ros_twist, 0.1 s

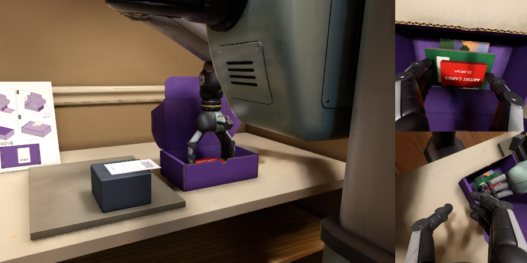R 525 -259 161, -31 39 -87, 34 90 28, 33, tips 0 -26 145, 23 25 146, 0 25 147, -23 25 147. L 527 -69 56, 0 0 -100, -8 100 0, 107, tips 0 60 145, 23 -64 146, 0 -65 146, -23 -64 146. Base. Camera -266 335 321, 89 -41 -20, -41 -91 2

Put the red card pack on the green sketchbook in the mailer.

right_twist: {linear: {x: 0.000, y: 0.000, z: 0.000}, angular: {x: 0.00, y: 0.00, z: 0.00}}
right_gripper: {position: 0.034}
right_thumb: {thumb_x: 0.000, thumb_y: 0.000, thumb_z: 0.000}
right_index: {index_x: 0.000, index_y: 0.000, index_z: 0.000}
right_middle: {middle_x: 0.000, middle_y: 0.000, middle_z: 0.000}
right_ring: {ring_x: 0.000, ring_y: 0.000, ring_z: 0.000}
left_twist: {linear: {x: 0.006, y: 0.005, z: 0.028}, angular: {x: 0.00, y: 0.00, z: 0.00}}
left_gripper: {position: 0.093}
left_thumb: {thumb_x: 0.000, thumb_y: -0.065, thumb_z: -0.001}
left_index: {index_x: 0.000, index_y: 0.043, index_z: 0.000}
left_middle: {middle_x: 0.000, middle_y: 0.047, middle_z: 0.001}
left_ring: {ring_x: 0.000, ring_y: 0.051, ring_z: 0.000}
cmd_vel: {linear: {x: 0.000, y: 0.000}, angular: {z: 0.00}}
